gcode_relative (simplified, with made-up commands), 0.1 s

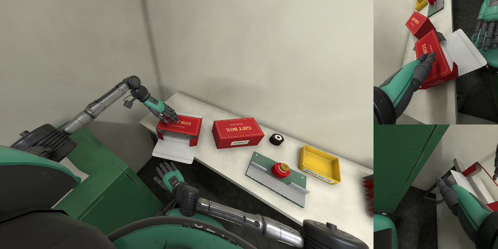R 247 149 731, 7 8 -99, 62 78 11, 30, tips 55 104 74, 27 144 97, 4 153 102, -17 145 98, -40 123 85. L 502 300 874, -1 16 -99, -18 97 16, 29, tips 55 -104 74, 26 -143 97, 4 -153 102, -18 -145 97, -40 -123 86. Base. Head 15 45. Camera 106 21 1354, 63 19 -75, 26 -96 -2

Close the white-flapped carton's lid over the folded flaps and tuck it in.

T1 G91 G1 X6.6 Y0.4 Z-1.7
T2 G91 G1 X0.0 Y0.0 Z0.0 A0.0 B0.0 C0.0 S14.2
T2 M100 (middle) 0.6 -0.9 -0.7
